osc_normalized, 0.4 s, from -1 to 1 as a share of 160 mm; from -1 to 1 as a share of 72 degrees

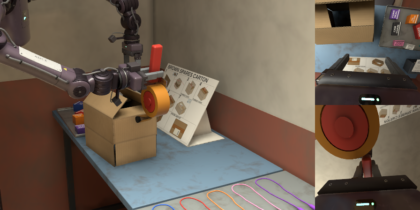R 601 -296 1195, 90 44 2, -43 87 24, 22. L 540 80 1116, 0 -1 -100, -31 95 -1, 110. Base. Camera 435 -1675 1511, 11 95 -30, 99 -12 -1

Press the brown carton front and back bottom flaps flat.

[-0.009, -0.010, 0.000, 0.000, 0.000, 0.000, 1.00, -0.135, -0.175, 0.058, -0.106, 0.000, 0.347, -0.51, 0.000, 0.000, 0.000]
